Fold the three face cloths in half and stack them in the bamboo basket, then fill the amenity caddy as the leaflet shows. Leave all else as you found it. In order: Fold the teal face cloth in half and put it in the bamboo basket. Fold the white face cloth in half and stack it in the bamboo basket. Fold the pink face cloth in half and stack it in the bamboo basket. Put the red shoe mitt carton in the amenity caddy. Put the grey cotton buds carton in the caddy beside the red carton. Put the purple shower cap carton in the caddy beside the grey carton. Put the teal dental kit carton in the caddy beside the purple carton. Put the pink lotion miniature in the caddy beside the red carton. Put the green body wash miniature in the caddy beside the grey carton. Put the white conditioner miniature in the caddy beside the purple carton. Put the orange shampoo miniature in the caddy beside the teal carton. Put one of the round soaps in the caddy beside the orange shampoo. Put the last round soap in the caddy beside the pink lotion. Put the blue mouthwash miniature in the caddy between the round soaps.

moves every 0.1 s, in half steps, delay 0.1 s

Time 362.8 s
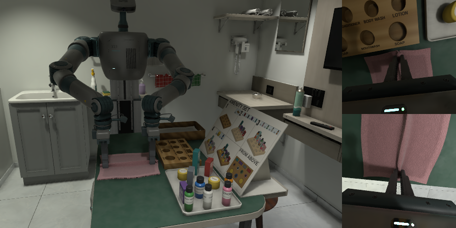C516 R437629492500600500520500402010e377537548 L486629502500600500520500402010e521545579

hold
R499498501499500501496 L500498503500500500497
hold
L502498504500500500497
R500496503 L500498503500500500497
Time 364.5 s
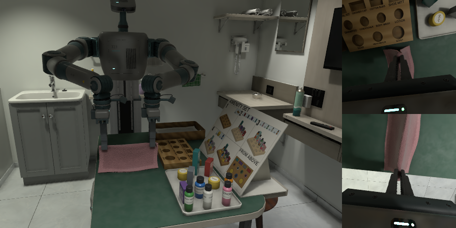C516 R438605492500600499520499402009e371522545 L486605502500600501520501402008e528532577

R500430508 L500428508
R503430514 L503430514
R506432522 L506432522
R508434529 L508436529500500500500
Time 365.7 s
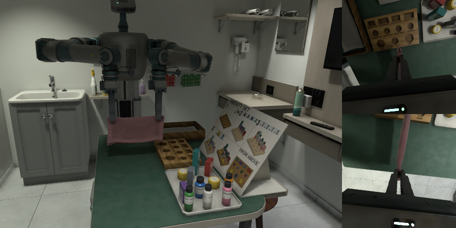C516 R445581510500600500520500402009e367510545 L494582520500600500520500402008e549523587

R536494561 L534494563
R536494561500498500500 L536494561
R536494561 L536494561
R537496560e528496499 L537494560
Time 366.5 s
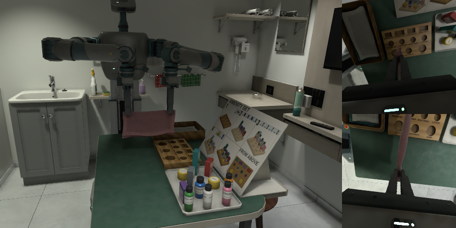C516 R458580530499600500521500402009e375509545 L507580541500600500521500402008e567524602

R538498558 L540496560
R538498555 L540496557
R540498557 L540498557
R540498554501498499500 L540498557
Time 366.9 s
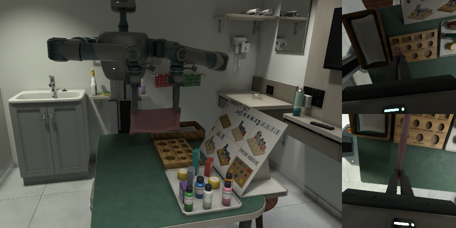C516 R466580540499600500521500402009e382510545 L514580550500600500521500402008e575524611

R541498555 L540498557
R543498554e547498506 L541498555500498500500
R543498554 L543498554
R544498553 L544498555
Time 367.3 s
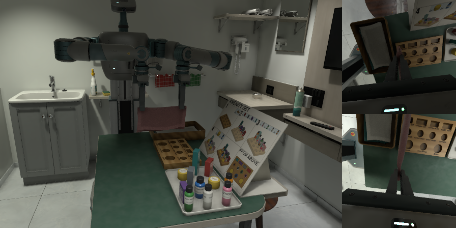C516 R473580549500600500522500402009e389509546 L522580560500600500522500402008e582523622

R544500553 L545498554
R545500551500498500500 L545498551
R545500551 L545498551
R547500550 L547500550
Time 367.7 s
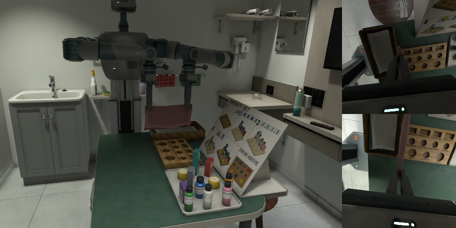C516 R481580558500600500523500403009e398510548 L530580569500600500522500402008e587522633

R545500548 L547500550501498499500
R545500545 L545500548
R539500540 L539500543
R534500534 L534500534
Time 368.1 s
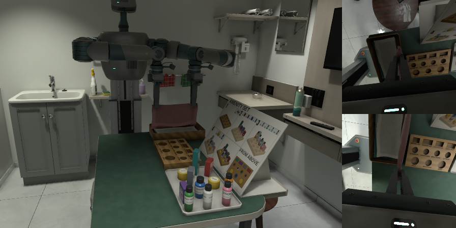C516 R490581566499600500523500403009e407511550 L538581577500600500523500403008e592521644

R525500526499498499500 L525500526
R518500519 L519498521
hold
R503498506
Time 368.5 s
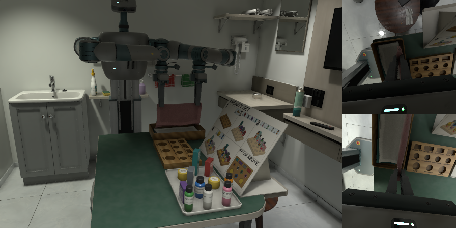C516 R495581570500600500524500403009e412511552 L543581581500600500523500403008e593520649

hold
hold
hold
hold
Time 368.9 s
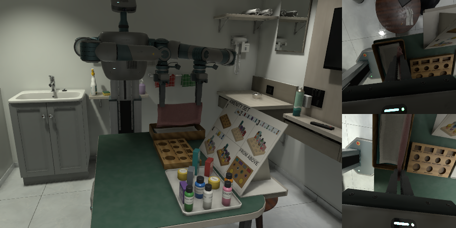C516 R495581570500600500524500403009e412511552 L544581581500600500523500403008e593520650

R496498502 L497498503
R494498503
hold
hold
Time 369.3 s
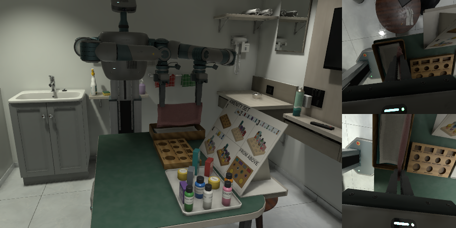C516 R495581570500600500524500403009e411511552 L544581582500600500523500403008e593520650

hold
hold
hold
R497504500 L497502500
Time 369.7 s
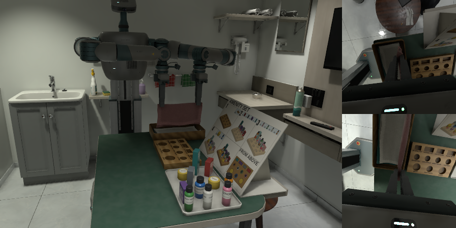C516 R495581570500600500524500403009e411511552 L544581582500600500523500403008e593520650

R497510500 L497510500
R499520499 L497518500
R499526499 L499526499
R497534500e501516501 L499532499
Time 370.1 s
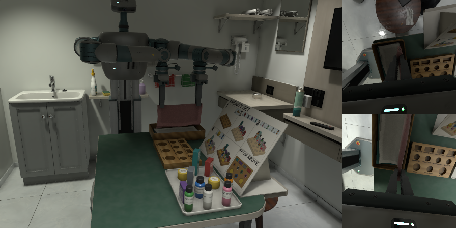C516 R495584570500600500524500403009e412513552 L544583581500600501523501403008e593521650

R496538502 L497536500
R496538502 L497538503
R497538503 L497538503
R497538506 L496538507497500500500
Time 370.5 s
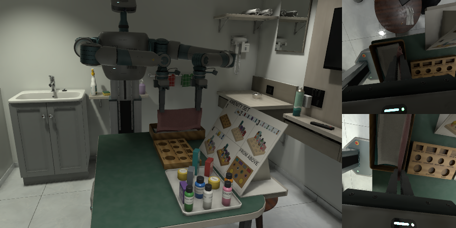C516 R495590570500600500524500403009e412516552 L544590581500600501523501403008e593524650

R495536511497500500500 L495536511
R492534520 L493532519
R492530526496500499500 L492530526496500499500
R491528530496500499500 L491526530
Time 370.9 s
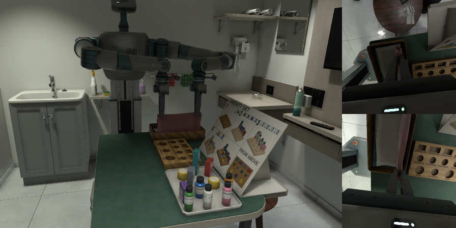C516 R494597572500600499524499403009e412520553 L543597583500600500523500403008e593526652

R491526530494500497500 L492526531493500499500
R490526529494500497500 L491526530493500499500
R490526529494500497500 L491526530493500499500
R491526530496500499500 L491526530
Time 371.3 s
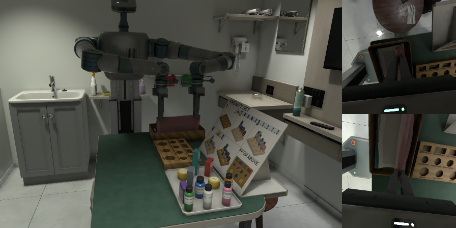C516 R493602577501600495523495403009e412523553 L542602588501600496523496403008e594526657

R491526530494500500500 L491526530496500499500
R491528530494500500500 L491526530496500499500
R490526531 L491526530494500497500
R490526531496500499500 L491526530
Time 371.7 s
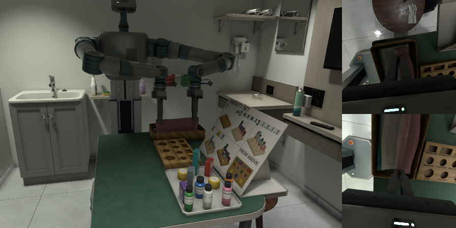C516 R492607581501600492523492403009e414526554 L541607593502600493523493403008e594527662

R490526531496500499500 L490526531496500499500
R491528530496500499500 L491526530496500499500
R491528530 L491526530
R491528530497500500500e512514508 L492526531497500500500
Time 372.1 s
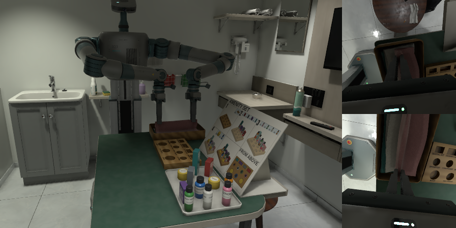C516 R491612587502599490523490403009e415529556 L539612598502600490523490403008e595528665

R491526530 L491526530497500500500
R491526530499500499500 L491526530
R490526529499500499500 L491524530
R491522527 L492520529
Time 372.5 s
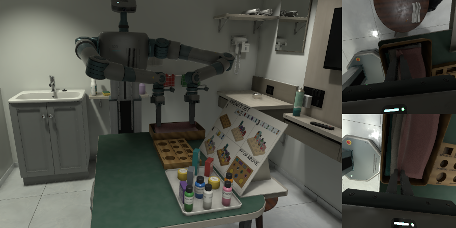C516 R490617591502599489523488403009e417532557 L538617603502599489523489403008e595528668

R491516524 L492516526
R492510520 L492512520
R493506516 L493506516
L496502510
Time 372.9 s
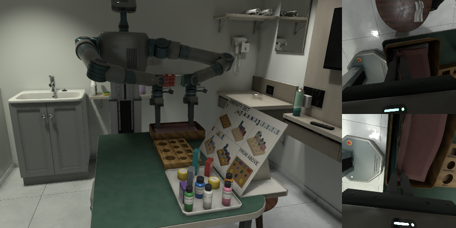C516 R489620595503599488523488403009e418534558 L537620607502599489523489403008e595529670

hold
hold
hold
R497498503500500500512 L499498501500500500513
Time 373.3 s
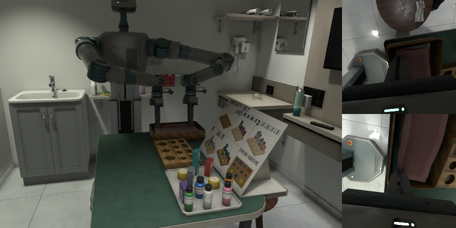C516 R488620596503599488523488403010e418534558 L537620608502599489523489403008e595529670

hold
hold
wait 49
R499492501 L499490501
R499482501503500500500 L497482503503500500500
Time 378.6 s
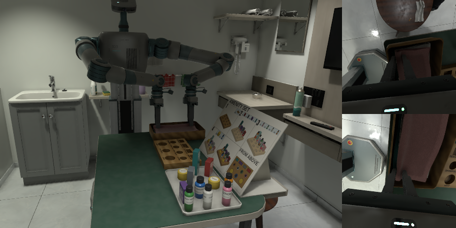C516 R488620596502599488523488403022e418534558 L537620608502599489523489403021e595529670

R497468503504500501500 L497468503504500501500
R496458502507500501500 L496458502507500501500
R497450500507500501500 L497450500507500501500
R499444499509500503500 L497444500510500501500
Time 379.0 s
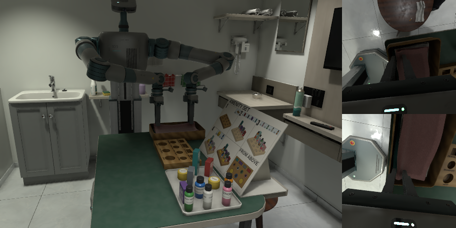C516 R488615596502600491523491403022e417531557 L537615608502600492523492403021e595527670

R500444497509500503500 L500442497510500501500
R501446496509500503500 L498444496509500503500
R500452494507500501500 L500450492507500501500e502484486
R500458494507500501500 L498458493507500501500e502482483
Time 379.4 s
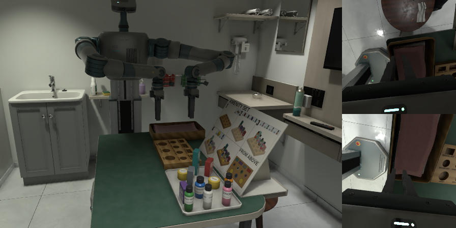C516 R489606595501600496523496403022e415526555 L537605607500600497523497403021e596524668

R498466496 L500468494e500492486
R500476494504500501500 L498476496504500501500e500498492
R497484497 Le500496494
R499492499 L500492500
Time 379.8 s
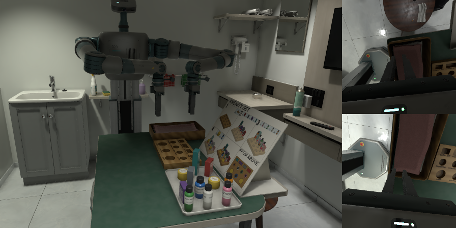C516 R489600594500600500523500403022e415524554 L538600606500600500523500403021e596523667

hold
hold
hold
B500499500
B499492501
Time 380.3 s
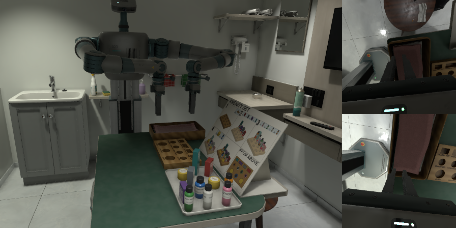C516 R489600594500600500523500403022e414524554 L538600606500600500523500403021e596522666

B497479503
B495464505
R487496502 B494452506
B493444507
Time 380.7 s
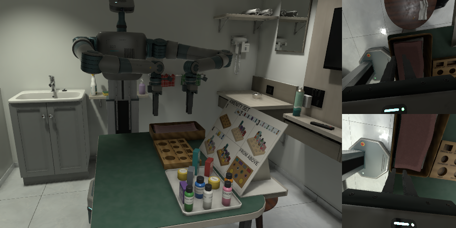C516 R480600594499600500524500403022e402524553 L529600606499600500524501403021e582522667

B493440507
L501500501 B493442507
B494449507
B495460506
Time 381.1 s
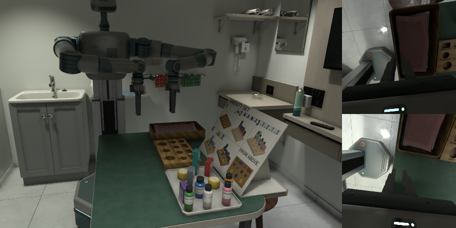C516 R455600593500600500526500404022e381524551 L504599606500600500526500403021e558522669

B497473504
B498487502
B499495503
B500495508
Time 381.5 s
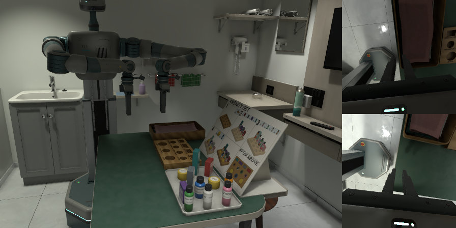C516 R447600593500600500527500404022e375524550 L495599606500600500527500404021e551522670

B501490515
B501485523
B500480530
B500475536
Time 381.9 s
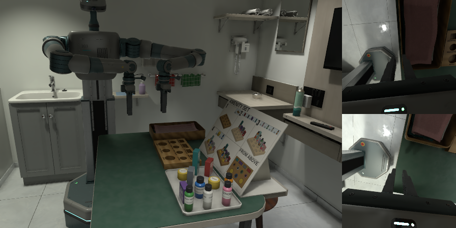C516 R447600595500600500532500405022e377524548 L495600611499600500532500405021e545522679

B501471542
B502467549
B502464555
B503460560
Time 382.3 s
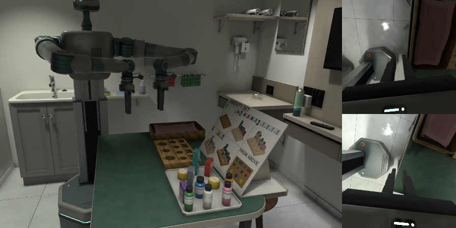C516 R445600601500600500545500410022e382524545 L490600623500600500544500410021e530522698

B503457565
B503453569
B503451573
B504448577
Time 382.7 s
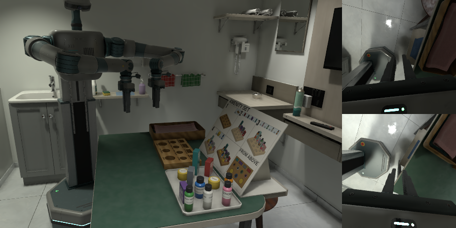C516 R441600608500600500561500421022e390524541 L481600638499600500561500421021e505522720

B505447580
B505445582
B505444584
B504442586
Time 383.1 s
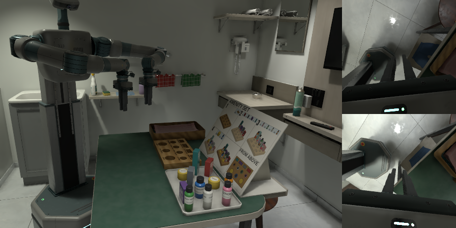C516 R434600616500600500578500438022e401524538 L466600655499600500578500437021e469522740

B505442587
B505442587
B505442587
B505443586
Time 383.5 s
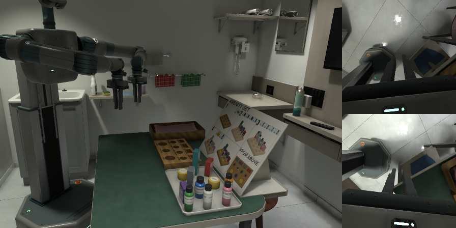C516 R425600622500600500591500460022e413524539 L445600668500600500591500459021e427522751

B505444584
B504445582
B504447579
B504449576
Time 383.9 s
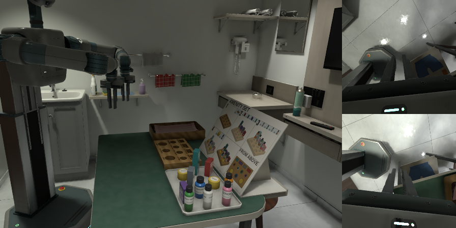C516 R415600626500600500599500483022e423524542 L424600675500600500599500483021e386522752

B504452573
B503454569
B503457563
B502461558
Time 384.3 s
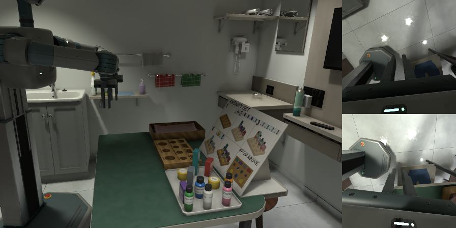C516 R406600627500600500600500504022e431524547 L404600677500600500600500504021e352522744

B502465553
B502468548
B501472542
B501477535
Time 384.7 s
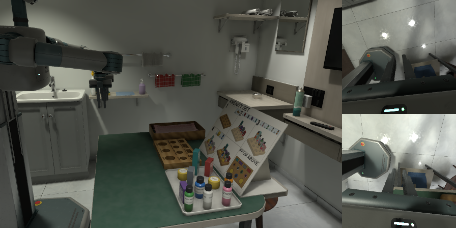C516 R399600626500600500598500519022e436524551 L390600676500600500598500519021e329522735

B501481528
B501486521
B500491514
B500495507
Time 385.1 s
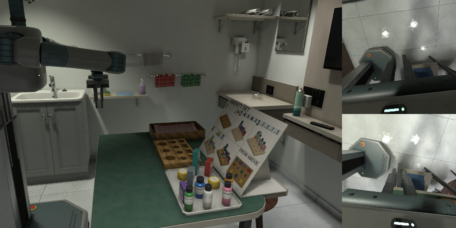C516 R396600626500600500596500527022e439524553 L383600674500600500596500527021e319522729

B500495504
B500489507
B499479513
B499468519
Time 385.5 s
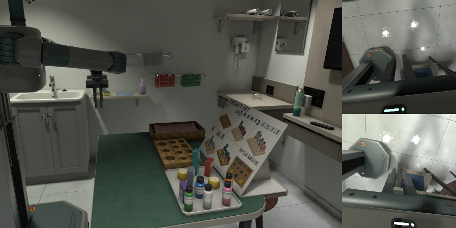C516 R395600625500600499596500529022e440524551 L381600673500600499596500529021e316522725

B500458525
B501449530
B501442534
B501437538
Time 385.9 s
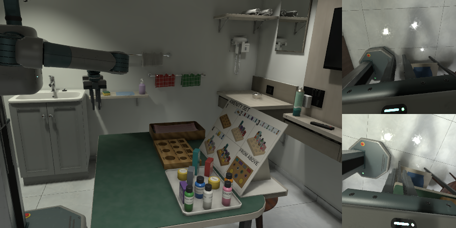C516 R395600612500600500593500536022e446524542 L377600659500600500593500536021e308522705

B501433541
B501431542
B501431541
B501433540
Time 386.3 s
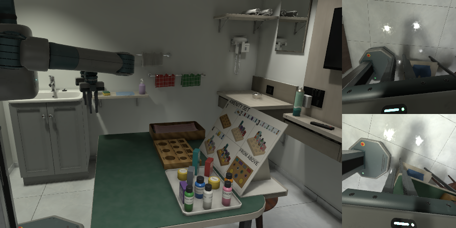C516 R396600594500600500588500547022e455524531 L372600639500600500588500547021e298522675

B501436539
B501442536
B501449531
B500457526
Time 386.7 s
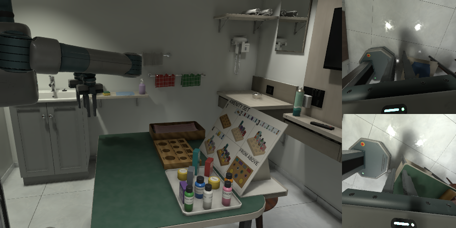C516 R399600578500600500582500557022e463524522 L371600619500600500582500557021e292522649

B500465521
B500476515
B500487508
hold
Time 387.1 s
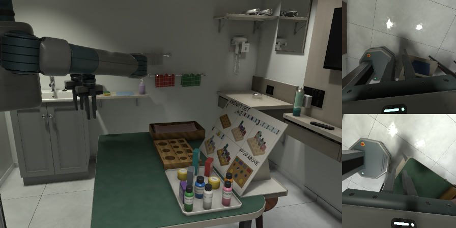C516 R401600570500600500579500561022e468524519 L371599610500600500579500561021e291522637

hold
hold
hold
hold
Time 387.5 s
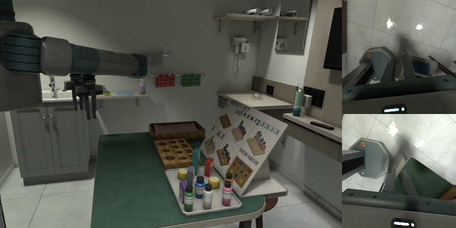C516 R401600570500600500579500561022e468524519 L370600610500600499579500561021e291522637

hold
hold
hold
hold
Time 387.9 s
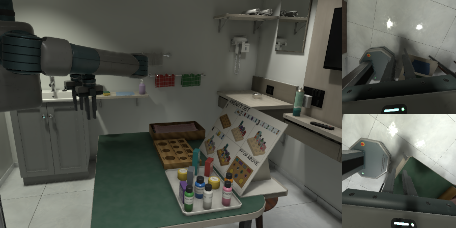C516 R401600570500600500579500561022e468524518 L371600610500600500579500561021e291522637

hold
hold
R512494490500506500538
R525492482500514500500
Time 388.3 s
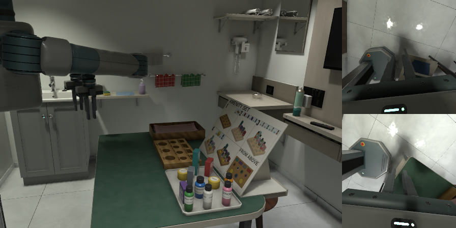C516 R401600570500600500579500561022e468524518 L370600610500600500579500561021e291522637

R543486472500524500500
R557484463500532500500
R571480454500538500500
R578478450500544500500
